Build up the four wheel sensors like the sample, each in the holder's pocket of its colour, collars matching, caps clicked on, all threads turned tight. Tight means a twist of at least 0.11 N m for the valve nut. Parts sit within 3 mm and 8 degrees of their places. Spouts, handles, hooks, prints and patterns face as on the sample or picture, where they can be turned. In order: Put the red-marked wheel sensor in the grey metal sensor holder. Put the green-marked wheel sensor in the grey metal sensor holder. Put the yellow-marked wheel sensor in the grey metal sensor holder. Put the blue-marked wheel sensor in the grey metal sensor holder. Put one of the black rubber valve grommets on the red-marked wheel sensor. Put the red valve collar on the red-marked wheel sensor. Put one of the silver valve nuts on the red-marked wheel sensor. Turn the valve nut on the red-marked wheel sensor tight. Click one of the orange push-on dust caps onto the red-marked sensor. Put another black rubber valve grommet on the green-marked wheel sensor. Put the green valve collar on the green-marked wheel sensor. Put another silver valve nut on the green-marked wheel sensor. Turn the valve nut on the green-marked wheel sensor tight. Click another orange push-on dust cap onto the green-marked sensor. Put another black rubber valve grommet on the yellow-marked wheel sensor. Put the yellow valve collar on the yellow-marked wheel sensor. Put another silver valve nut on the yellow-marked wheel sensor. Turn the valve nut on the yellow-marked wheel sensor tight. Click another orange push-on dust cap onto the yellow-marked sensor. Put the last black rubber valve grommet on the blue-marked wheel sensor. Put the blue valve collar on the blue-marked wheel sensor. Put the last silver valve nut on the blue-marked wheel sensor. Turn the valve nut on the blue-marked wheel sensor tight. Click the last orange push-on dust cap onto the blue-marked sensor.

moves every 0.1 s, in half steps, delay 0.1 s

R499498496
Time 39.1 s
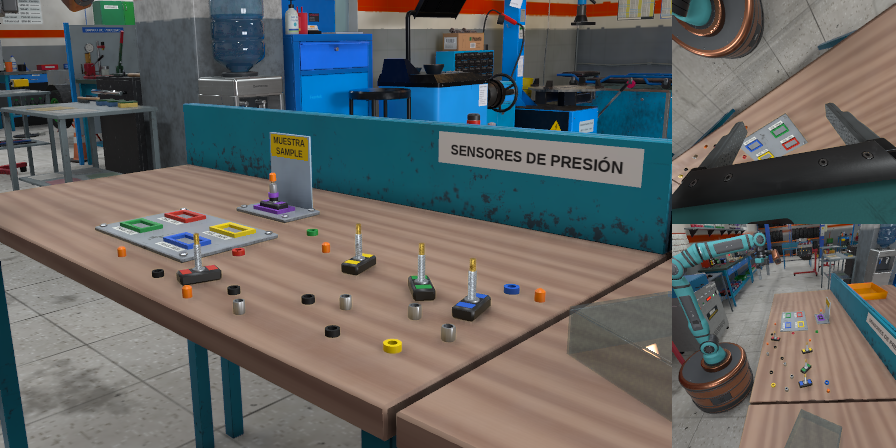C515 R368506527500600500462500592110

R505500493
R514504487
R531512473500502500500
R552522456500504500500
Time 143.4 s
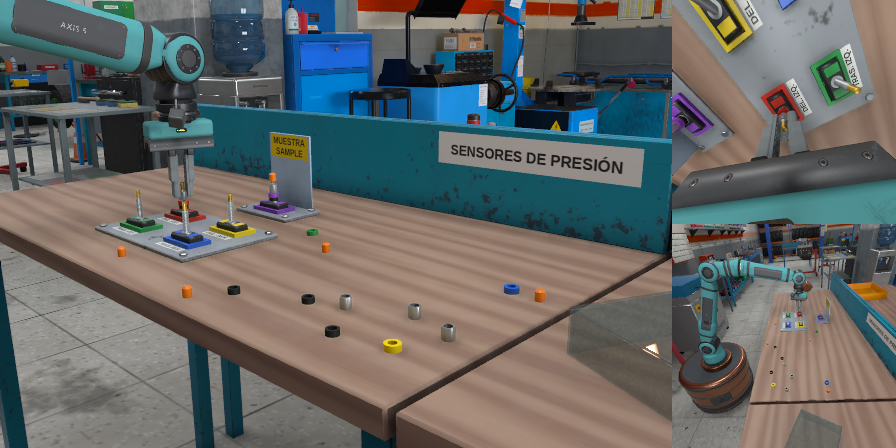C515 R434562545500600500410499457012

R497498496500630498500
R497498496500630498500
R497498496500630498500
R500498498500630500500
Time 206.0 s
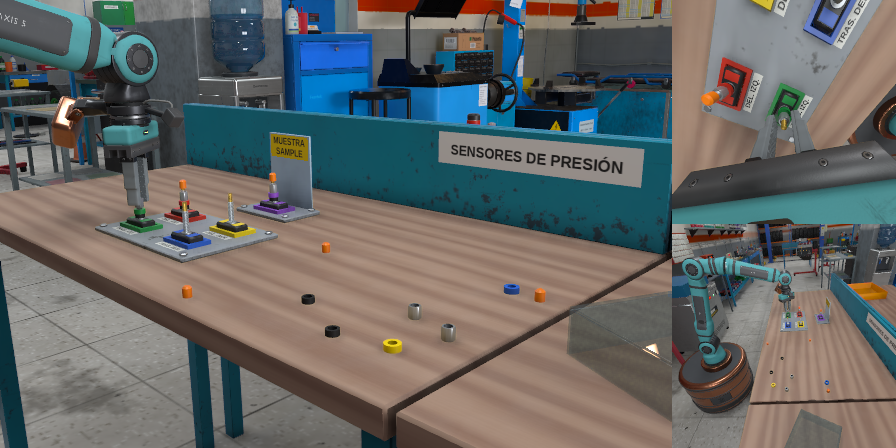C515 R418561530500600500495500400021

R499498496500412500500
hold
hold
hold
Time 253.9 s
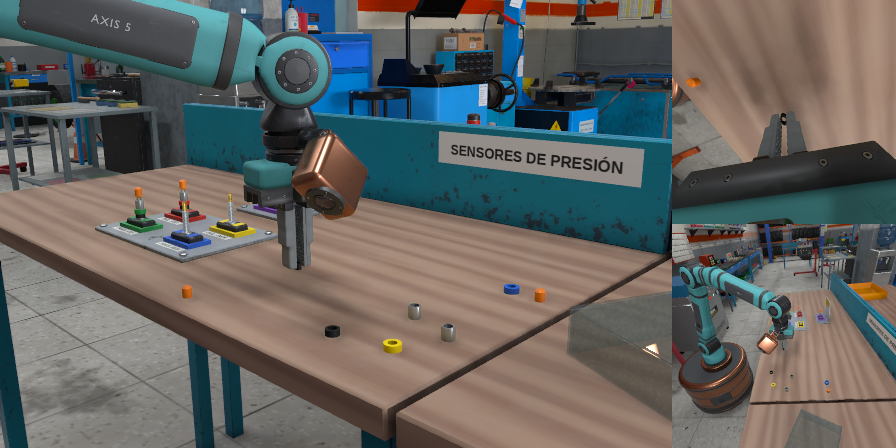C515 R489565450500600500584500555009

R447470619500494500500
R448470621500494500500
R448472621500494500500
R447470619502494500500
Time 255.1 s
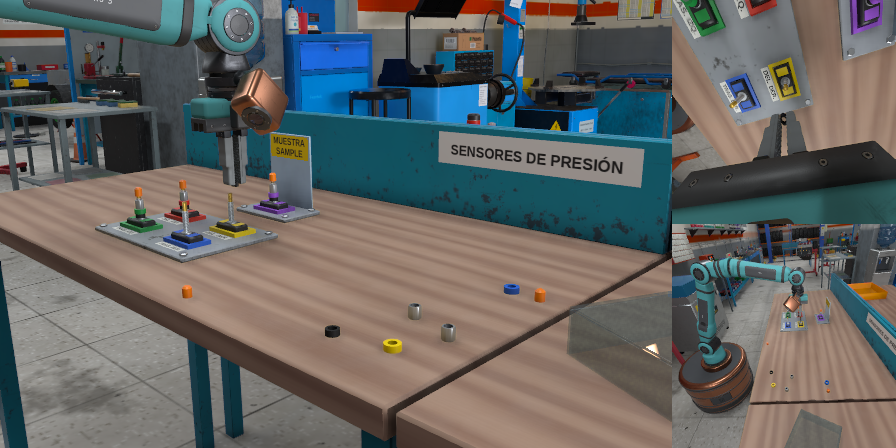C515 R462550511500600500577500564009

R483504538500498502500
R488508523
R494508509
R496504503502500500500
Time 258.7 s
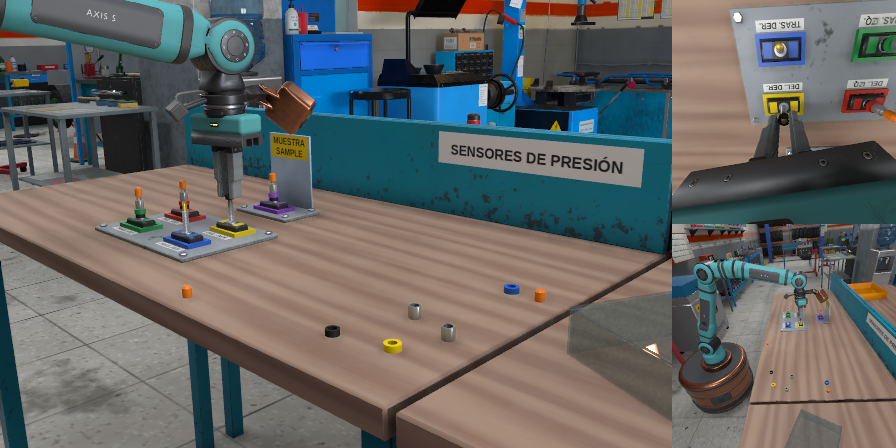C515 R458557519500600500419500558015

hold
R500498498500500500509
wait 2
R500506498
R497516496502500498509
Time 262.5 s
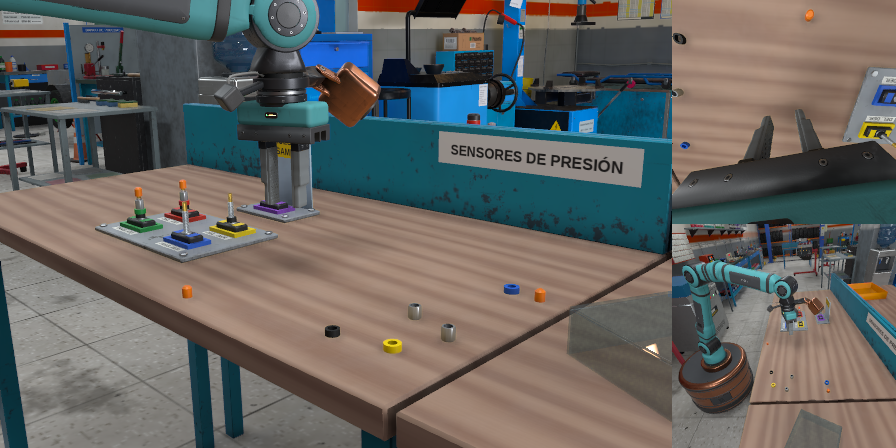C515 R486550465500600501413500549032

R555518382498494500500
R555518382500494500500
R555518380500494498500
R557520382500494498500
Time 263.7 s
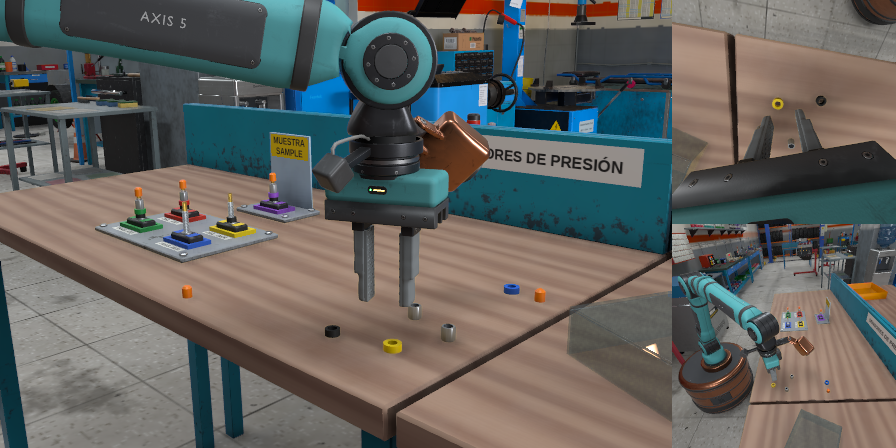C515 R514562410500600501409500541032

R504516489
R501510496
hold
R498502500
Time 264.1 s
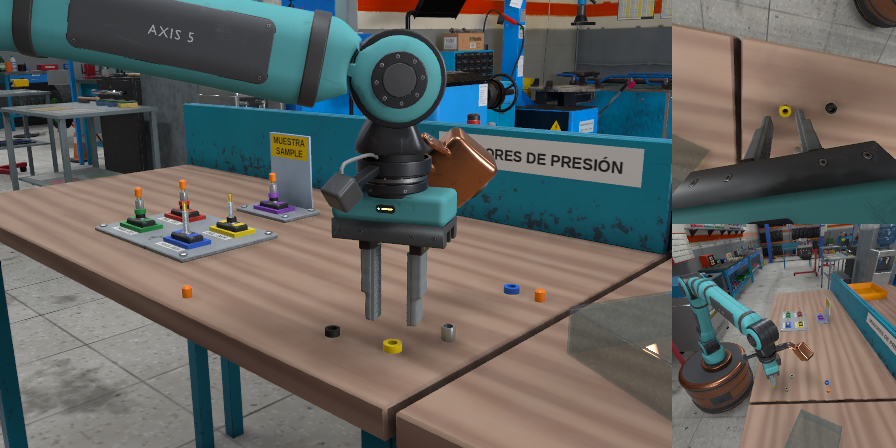C515 R515566407500600500408500540032

hold
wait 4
R496496503
R497496505
hold
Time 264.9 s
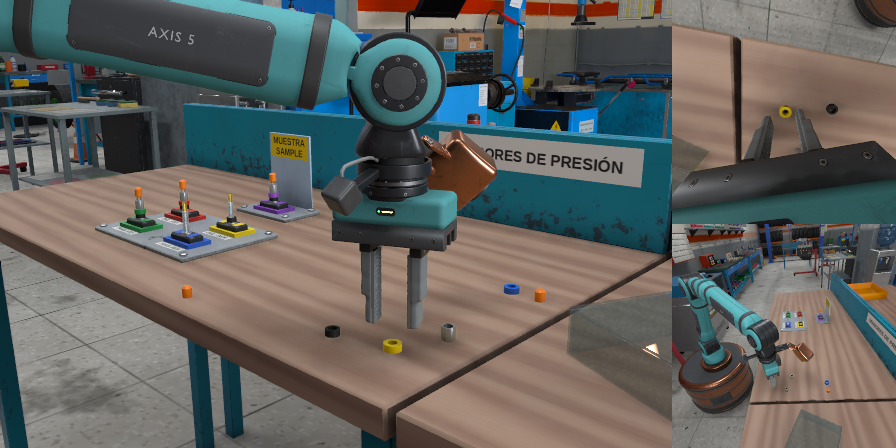C515 R515566407500600500408500540032

R496496503
hold
hold
R496504501
R496512501
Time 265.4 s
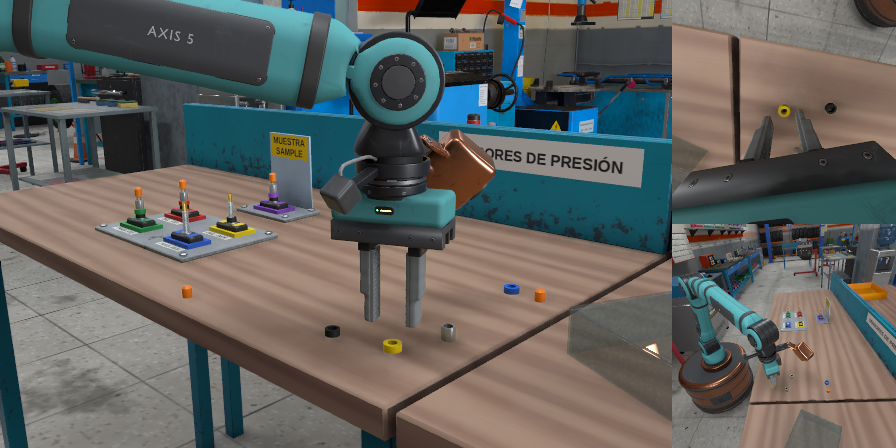C515 R515566408500600500408500540032

R496522501
R498528502
R498528502
R498522502
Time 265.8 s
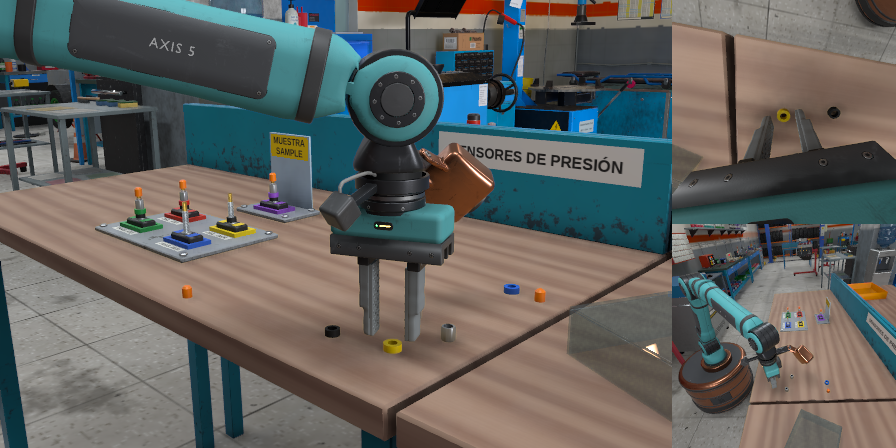C515 R515571408500600500408500540032

hold
R498502500
hold
R498498500
hold
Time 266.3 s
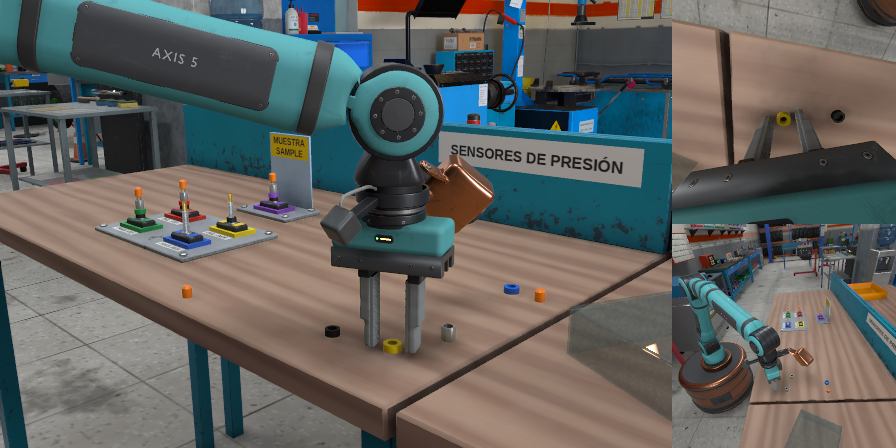C515 R515573408500600500408500540032

R498498500500500500468
hold
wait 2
R496494501
R496484503
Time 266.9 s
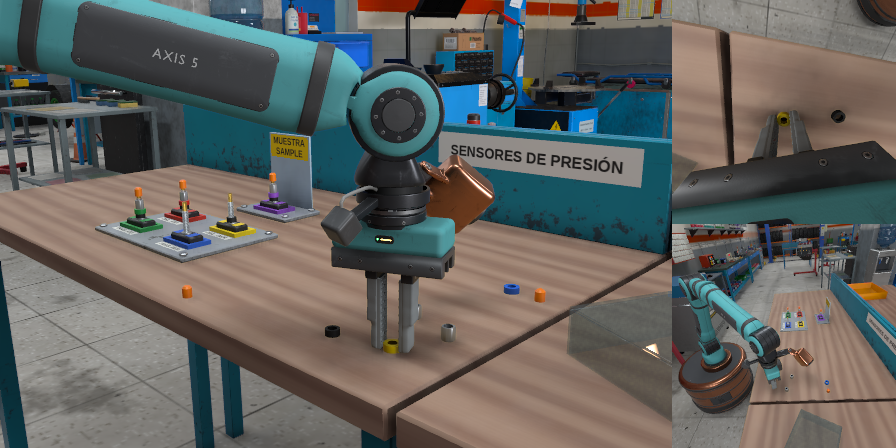C515 R515573408499600500408500540017

R493472508
R484458530500498498500
R469450558500496498500
R455452589500494500500
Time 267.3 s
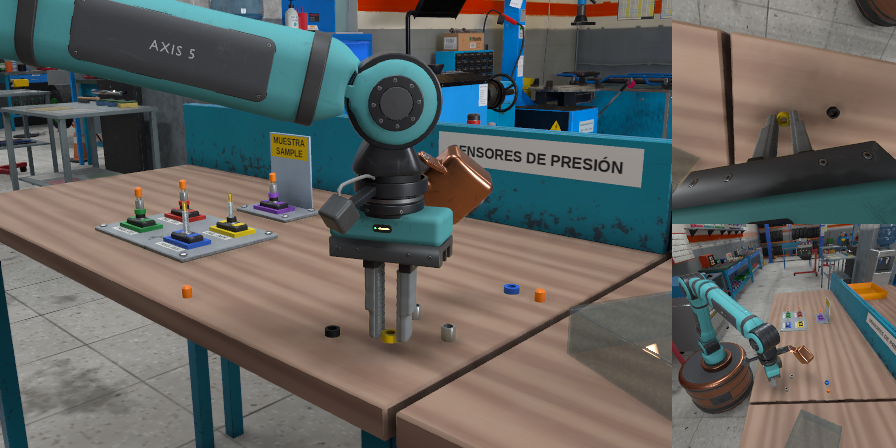C515 R514570409500600500408500540017

R445460608500492500500
R441472619500492500500
R438476621502492500500
R436478622502492500500
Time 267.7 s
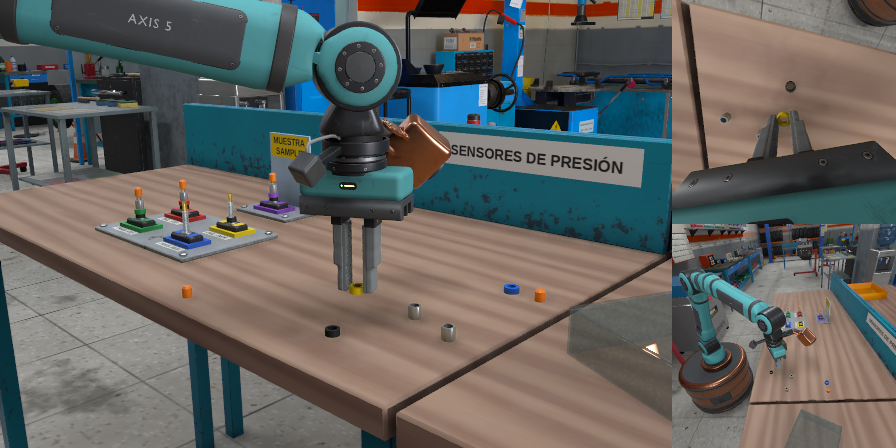C515 R505563426500600499407500536017

R438480621502492502500
R438480621500490500500
R438480621500490500500
R438478621500490500500
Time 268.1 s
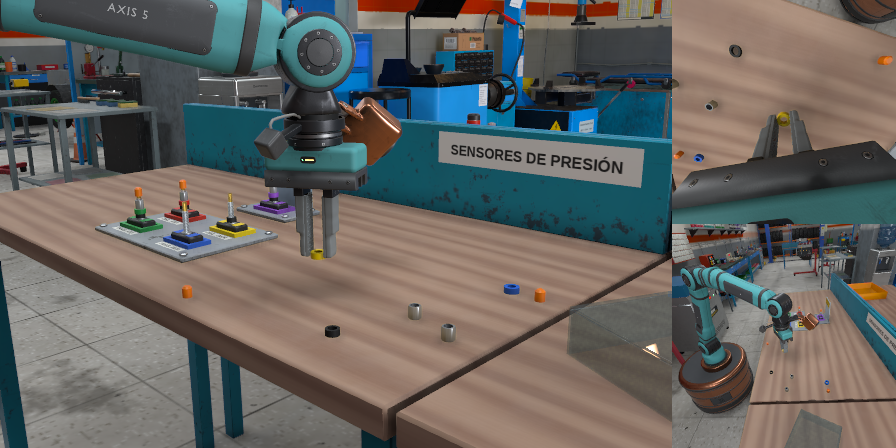C515 R496560445500600500405500532017

R438478621502492502500
R438478621502492502500
R438480621502492500500
R438480621500492500500
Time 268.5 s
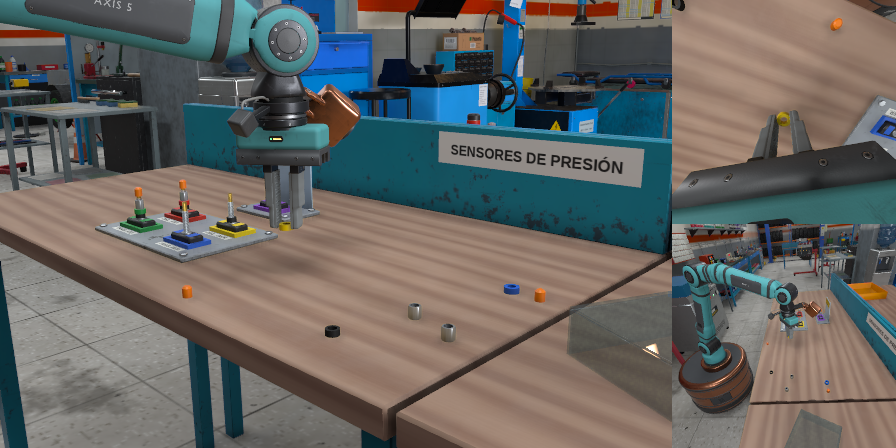C515 R483556469500600500403500525017

R438480621500492500500
R439480619502492502500
R439480619502492502500
R440480615502490500500
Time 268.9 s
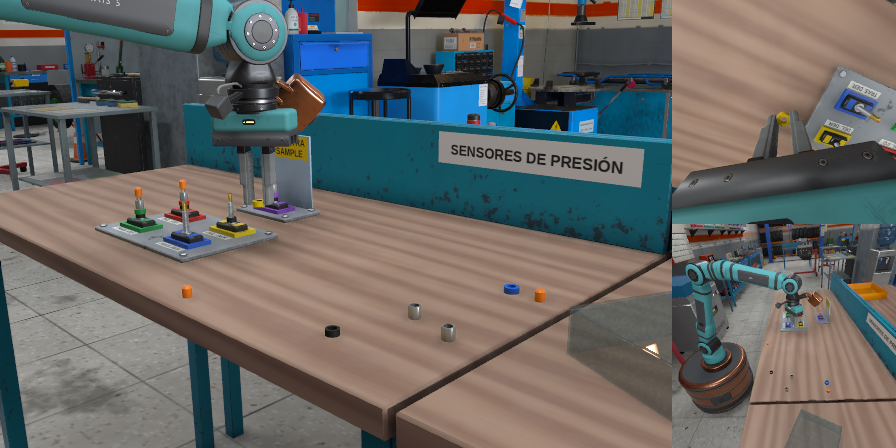C515 R472553491500600499402500521017

R443480608500492500500
R452484594502492500500
R461490576
R471498555502496502500
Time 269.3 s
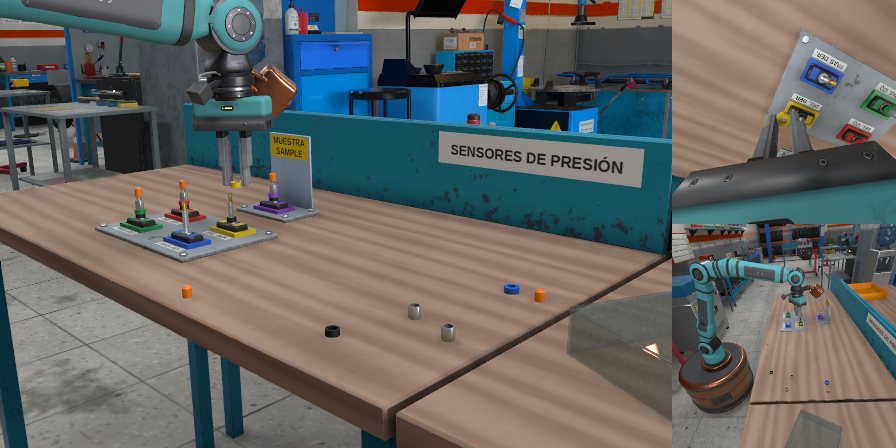C515 R462550510500600499401500515017

R478504539
R486508523500498500500
R492510512
R496506503
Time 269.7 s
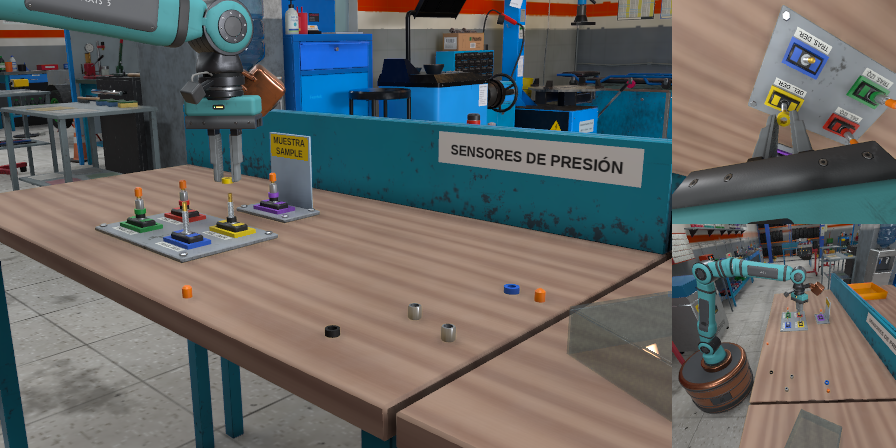C515 R458551519500600500401500514017

hold
R500500498
hold
hold
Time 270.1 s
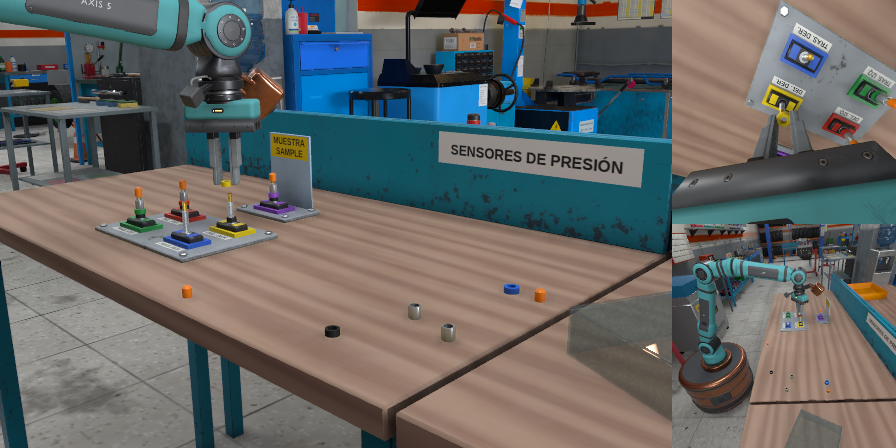C515 R457552519500600500401500513017

hold
hold
hold
R499496496
R499496494
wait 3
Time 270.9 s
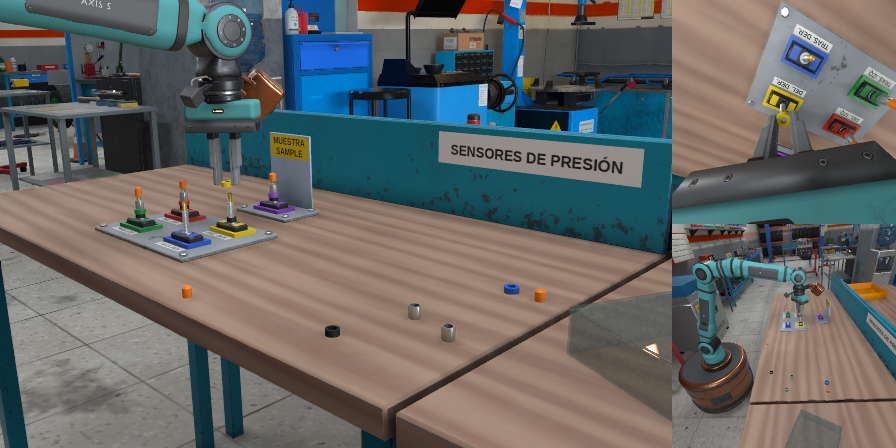C515 R458552519500600500401500513017

R502504500
R504512501
R504522501
R502528500
R500534498
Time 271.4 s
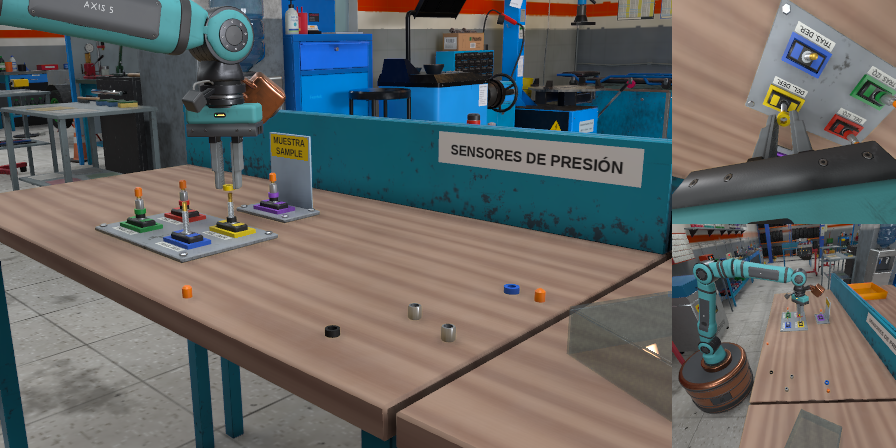C515 R458554519500600500401500513017

R498538498
R498538498
R498534498
R500526498
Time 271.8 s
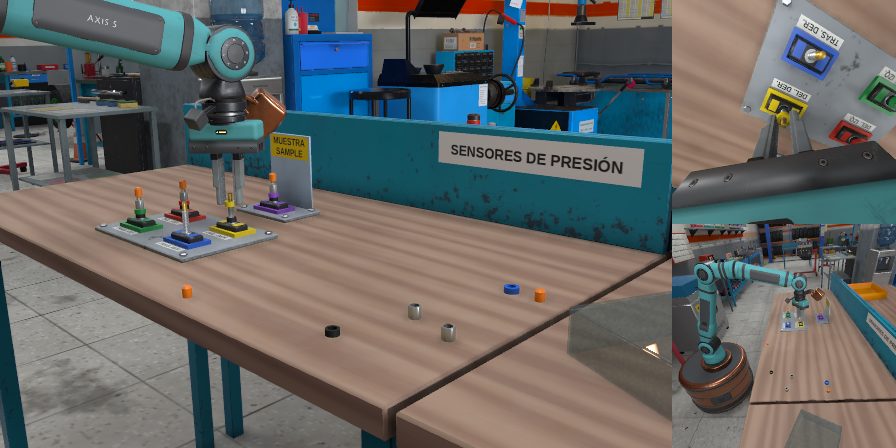C515 R458561519500600500401500513017

R500518498
R499510496
hold
hold
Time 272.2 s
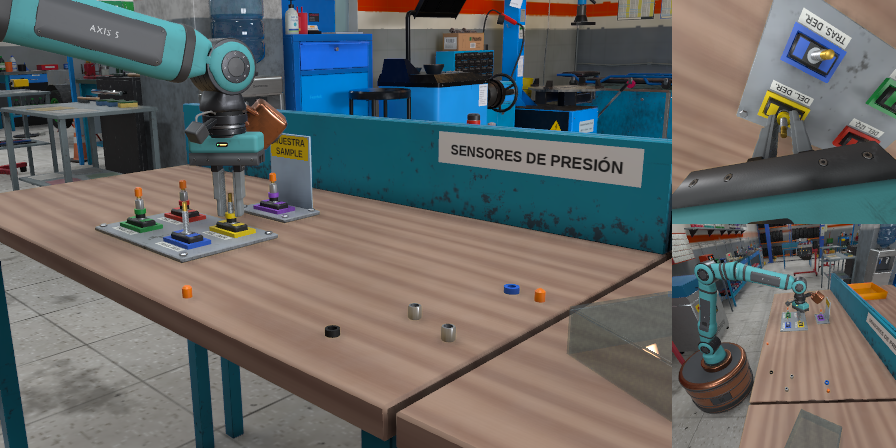C515 R458565519500600500401500513017

R500502498500500500513
hold
hold
hold
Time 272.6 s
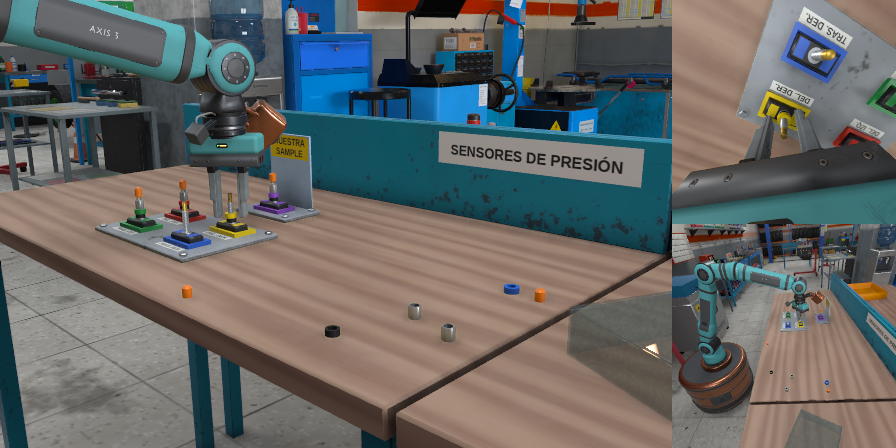C515 R458566519500600500401500513030

R497494496
R499484496
R500470498
R500444498500498500500
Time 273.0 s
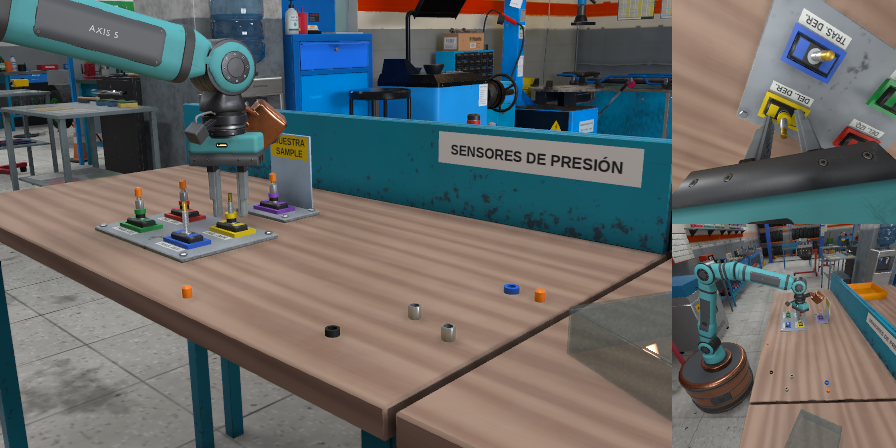C515 R458565519500600500401500513030

R499420496
R507402486500496500500
R518402470500494500500
R537420441500492500500
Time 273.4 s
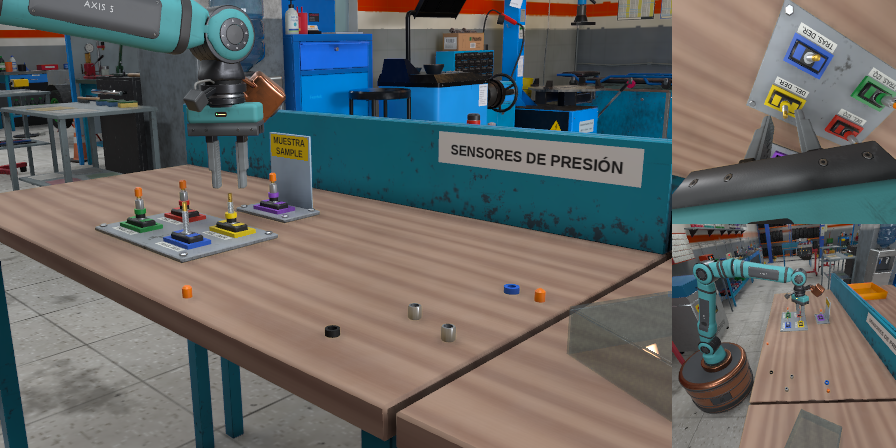C515 R459551518500600500401500512030

R554444417500492500500
R567470398500492500500
R571490391500492500500
R573504391500492500500
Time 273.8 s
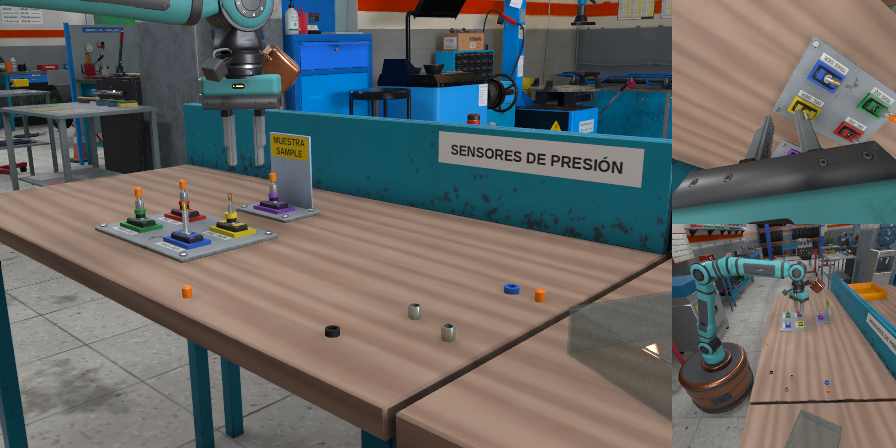C515 R467542507500600500400500507030

R573512391500492500500
R571518391500492500500
R571522391500492500500
R571524391498492498500
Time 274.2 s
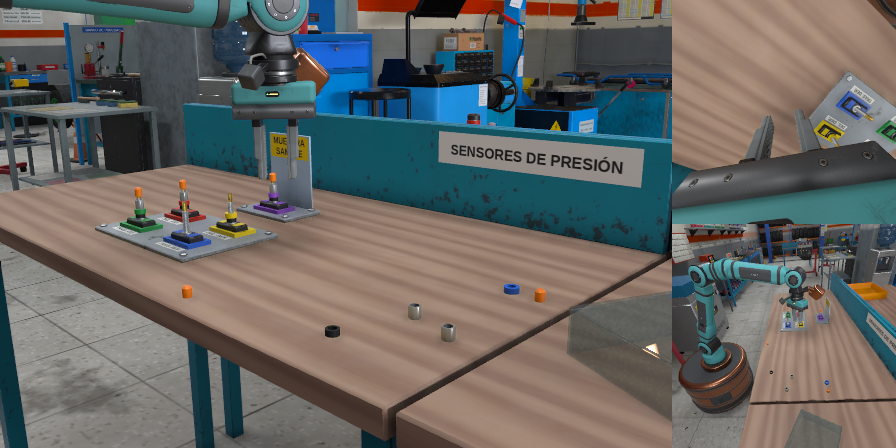C515 R482545485500600501400500502030

R572526393498492498500
R572526393498492498500
R570526393500492500500
R572526393500492500500
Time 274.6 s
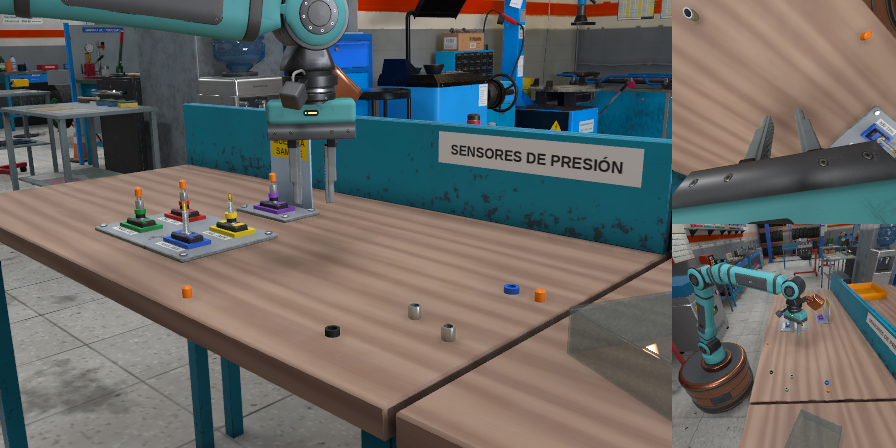C515 R495550467500600500400500496030

R570526393500492500500
R570526393498492498500
R570526395498492498500
R567526400500492498500
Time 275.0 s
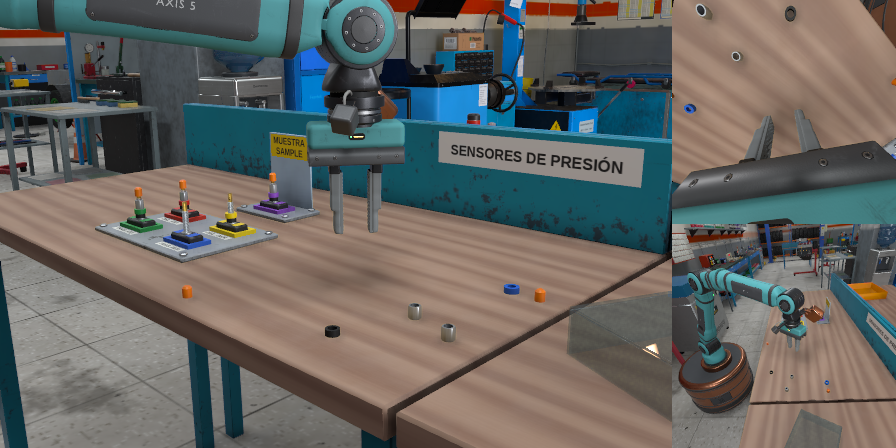C515 R509555448500600500400500491030

R561528410500492500500
R550528424
R537530443498496500500
R524528460498496498500
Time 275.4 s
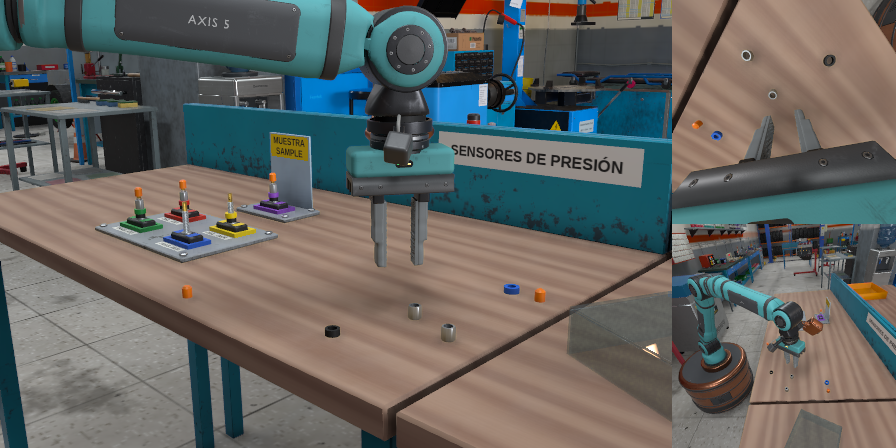C515 R520560433499600501401500487030

R515526476
R507520486
R503514493
R500508498
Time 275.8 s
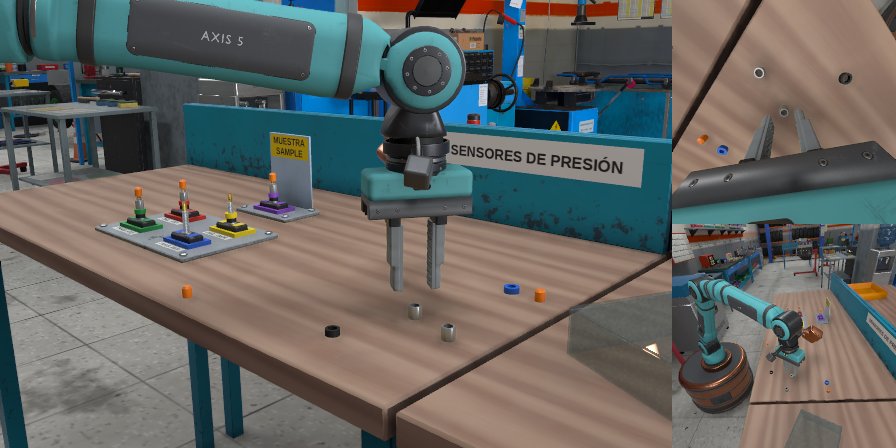C515 R523565428500600500401500486030

hold
hold
R496498503
hold
hold
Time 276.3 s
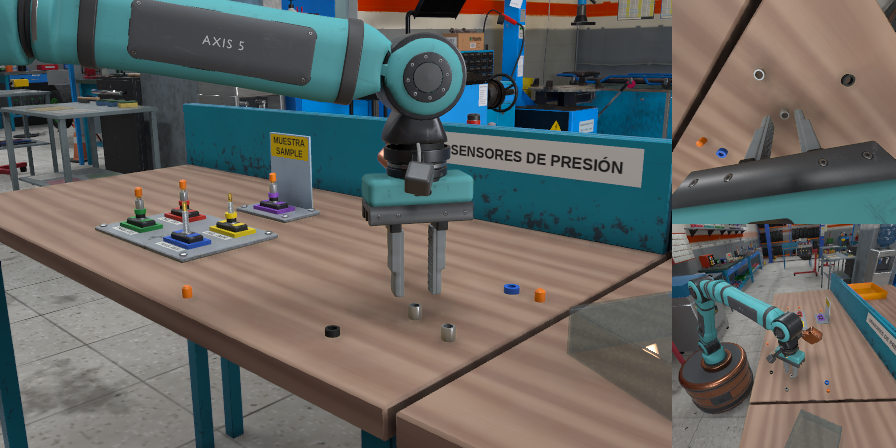C515 R523566428500600500401500486030

R498496500
hold
hold
R496496503
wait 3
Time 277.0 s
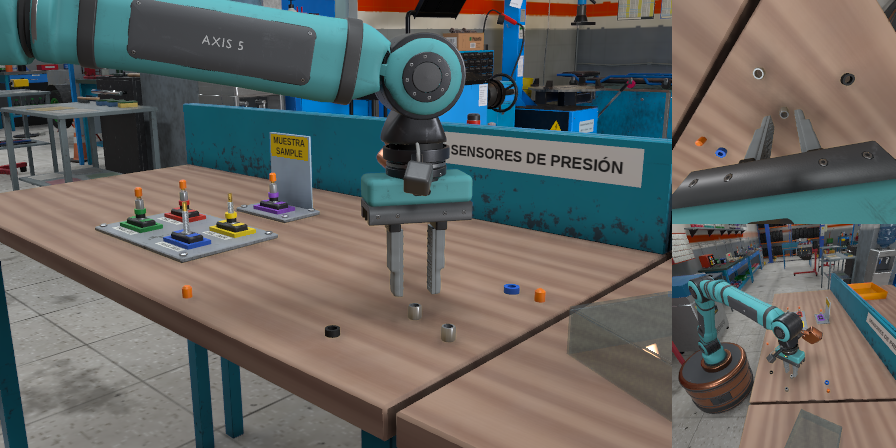C515 R523566428500600500401500486030

hold
R498498502500496500500
R498498502500492500500
R498498502500488500500
R498500500500486500500
R496500501500484500500
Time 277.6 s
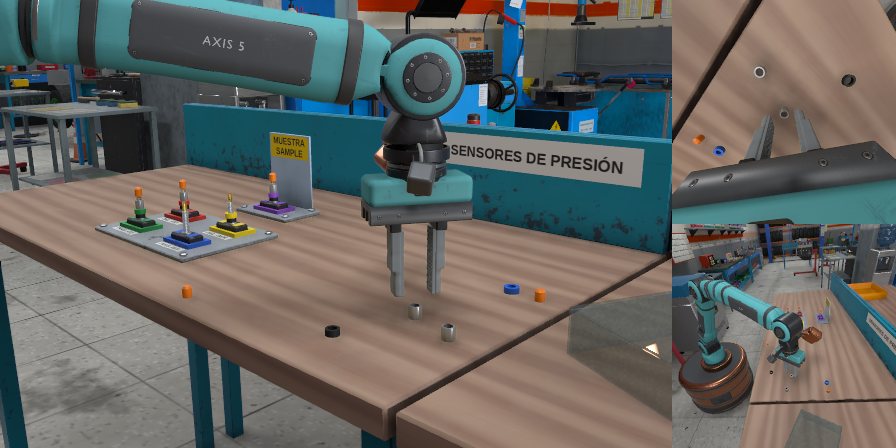C515 R523566428500600500402500482030

R496500501500484500500
R498500502500484500500
R498500502500484500500
R498502502500484500500
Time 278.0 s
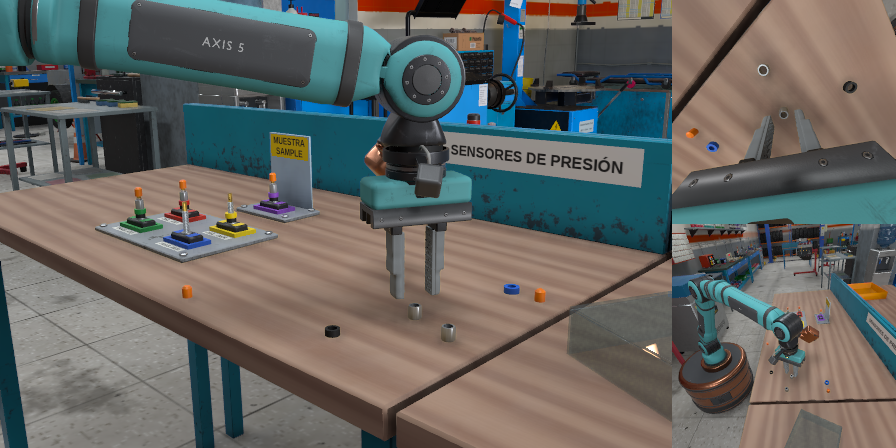C515 R523567428500600500404500472030

R498500500500484500500
R498500500500486500500
R498502500500486500500
R496508503500486500500
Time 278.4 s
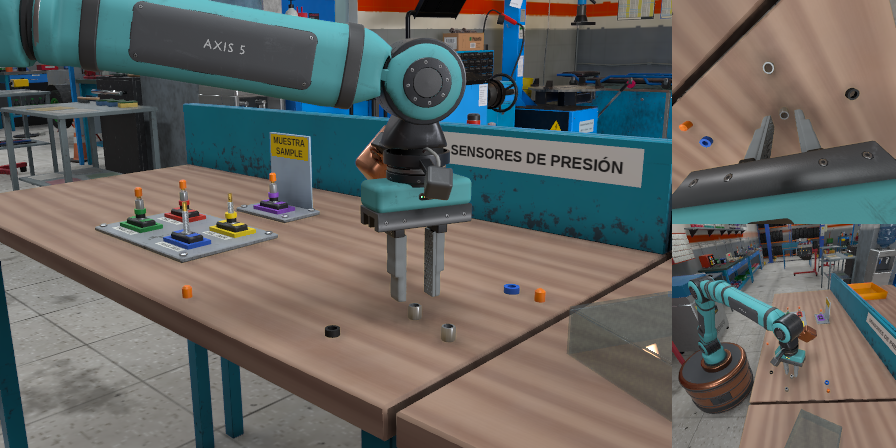C515 R523567428500600500407500464030

R496514503500486500500
R498520500
R498522500
R498516500
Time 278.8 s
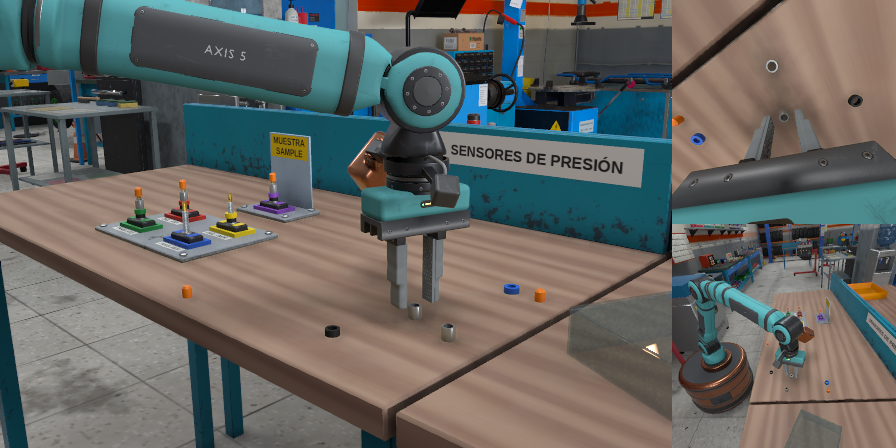C515 R523570429500600500410500456030

hold
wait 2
R498496500500500500470
hold
hold
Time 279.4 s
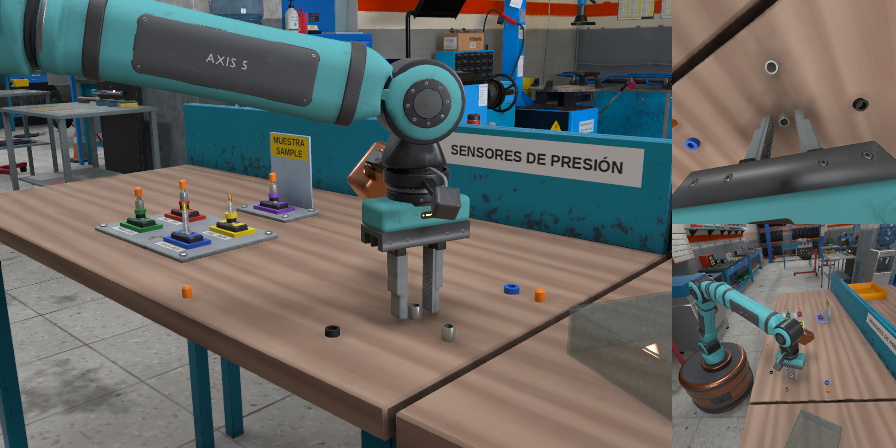C515 R523572429499600500410500455030

hold
hold
hold
hold
hold
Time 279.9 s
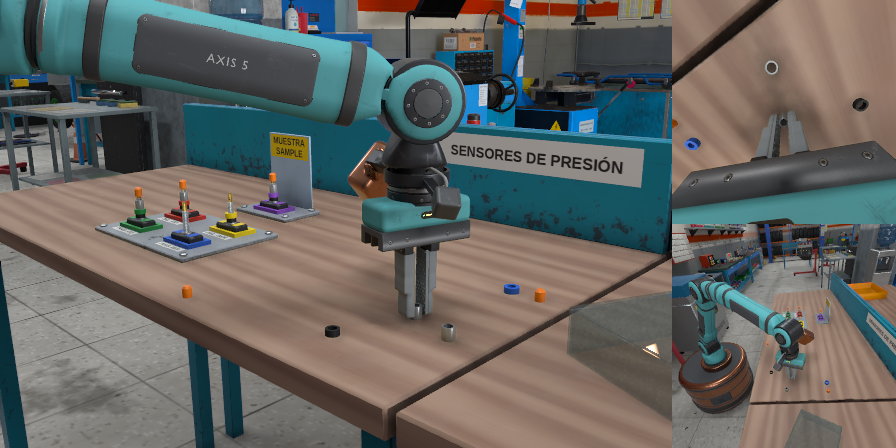C515 R523572429499600500410499456012

R498494500
R496484503
R493472508500498498500
R479458527500490498500
R465450548500480500500
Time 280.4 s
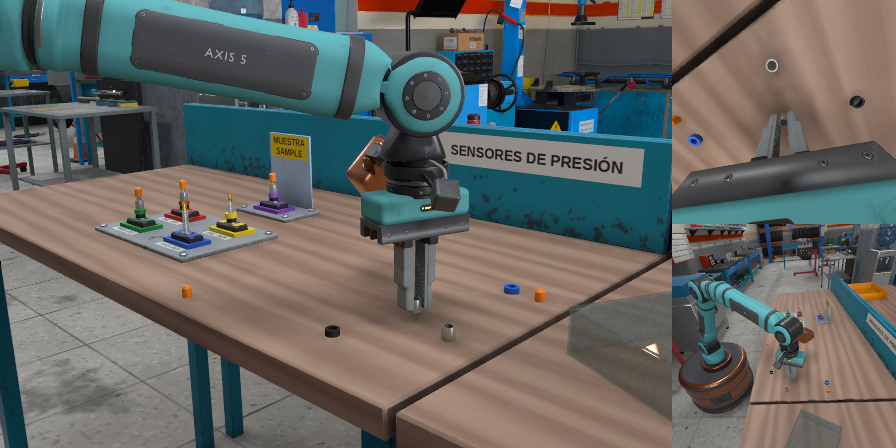C515 R522571429500600500411500455012

R448454572500468500500
R439462588500460500500
R432472596500454500500
R429476599500454500500
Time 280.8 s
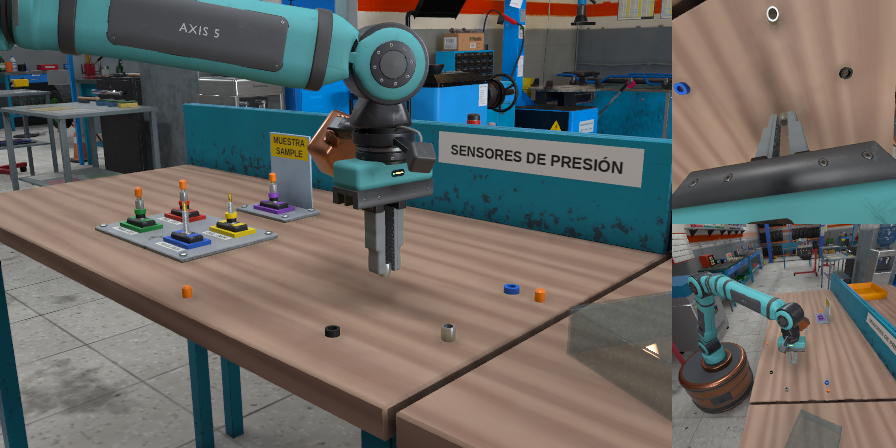C515 R513563442500600500421500438012

R429478599500454502500
R429478601500454502500
R431480600502454502500
R429480599502454500500
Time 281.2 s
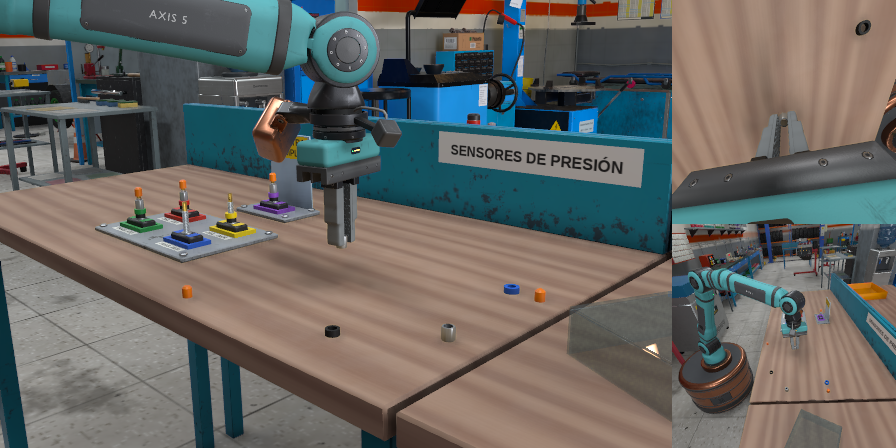C515 R501559459500600499442500418012

R429480599502454500500
R429478599500452500500
R431478598500452500500
R431480598500454502500
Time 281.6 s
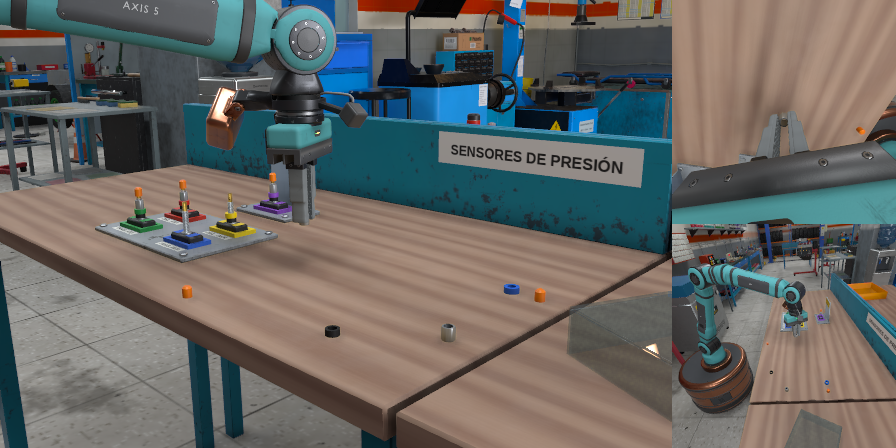C515 R489556476500600500468500405012

R431480598500454502500
R431480598500454502500
R431480598500454500500
R430480596502454500500
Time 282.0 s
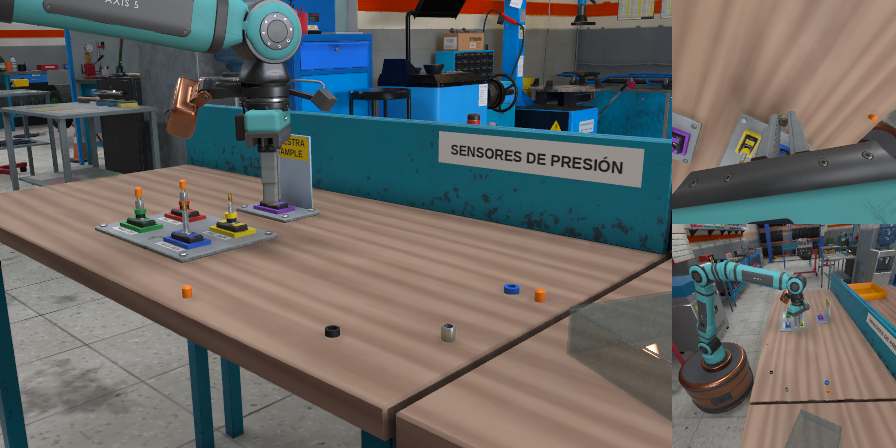C515 R476553494500600500497499400012

R432480594502454500500
R437480589502458500500
R445484577500464500500
R454490563500470500500
